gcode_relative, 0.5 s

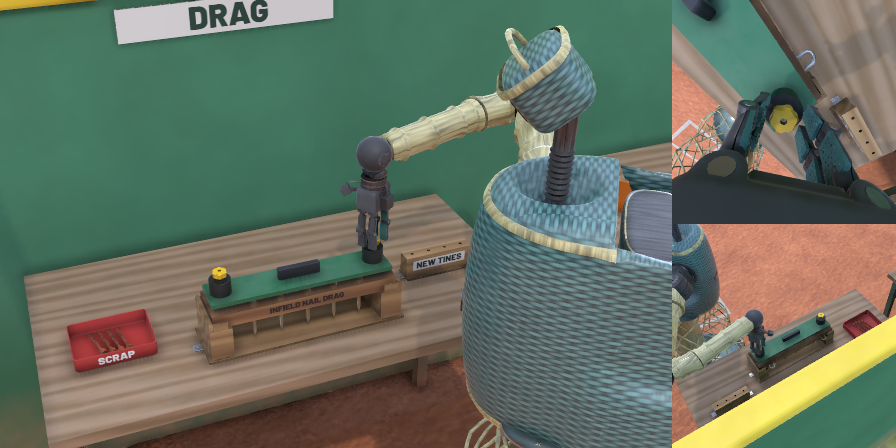R 487 -378 979, -1 0 -100, -27 -96 0, 44. Camera 27 1431 2116, 25 -82 -51, -96 -29 0

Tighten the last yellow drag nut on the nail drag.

G91 G1 X-0.2 Y0.3 Z0.2 A0.0 B-0.2 C26.6 S6.2
